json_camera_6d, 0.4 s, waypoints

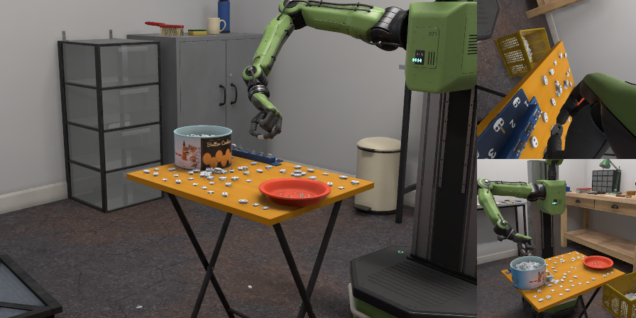R 64 -60 1811, -39 88 -29, 76 13 -64, 9, tips 18 30 107, 18 63 108, 7 45 63, -10 43 56. Base. Camera 444, 1 -97 -24
{"arm": {"position": [0.064, -0.060, 1.811], "rotation": [0.522, 0.464, 0.716, 0.761, 0.126, -0.636], "gripper": 0.009, "thumb": [0.018, 0.030, 0.107], "index": [0.018, 0.063, 0.108], "middle": [0.007, 0.045, 0.063], "ring": [-0.010, 0.043, 0.056]}, "base": [0.000, 0.000, 0.000]}

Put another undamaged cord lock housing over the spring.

{"arm": {"position": [0.019, -0.072, 1.833], "rotation": [0.324, 0.813, 0.484, 0.719, 0.121, -0.684], "gripper": 0.000, "thumb": [0.018, 0.034, 0.104], "index": [0.018, 0.057, 0.105], "middle": [0.007, 0.045, 0.063], "ring": [-0.010, 0.042, 0.057]}, "base": [0.000, 0.000, 0.000]}
